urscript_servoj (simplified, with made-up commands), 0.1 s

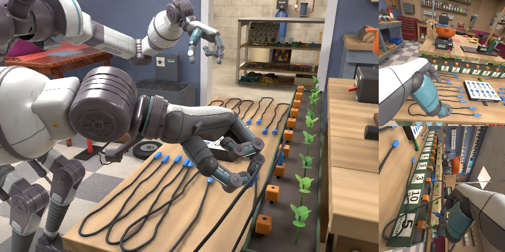R joints 100 54 -57 77 94 -29 -79, 1015 -405 149, 81 -14 -57, 32 92 22, 0, tips 25 42 134, 28 68 136, 9 56 78. L joints 60 63 -8 126 66 -69 69, 694 286 195, 17 -62 -77, -96 -27 0, 50, tips 22 -10 153, 21 -106 155, 9 -54 93. Torso joints 284. Base. Camera 1084 -857 409, -35 86 -37, 93 37 0
right: servoj([1.7532, 0.9497, -0.9928, 1.3407, 1.6462, -0.5038, -1.3756])
right: rq_move(255)
right: set_thumb([0.025, 0.042, 0.134])
right: set_index([0.028, 0.068, 0.136])
right: set_middle([0.009, 0.056, 0.078])
left: servoj([1.0526, 1.0941, -0.1331, 2.1974, 1.1464, -1.1971, 1.2059])
left: rq_move(149)
left: set_thumb([0.022, -0.010, 0.153])
left: set_index([0.021, -0.106, 0.155])
left: set_middle([0.009, -0.054, 0.093])
set_torso([0.284])
set_base([0.000, 0.000, 0.0000])

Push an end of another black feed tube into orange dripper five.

right: servoj([1.7428, 0.9056, -0.9437, 1.2433, 1.7419, -0.5618, -1.6144])
right: set_thumb([0.026, 0.049, 0.131])
right: set_index([0.029, 0.060, 0.131])
left: servoj([1.0527, 1.0937, -0.1334, 2.1961, 1.1468, -1.1967, 1.2049])
left: rq_move(148)
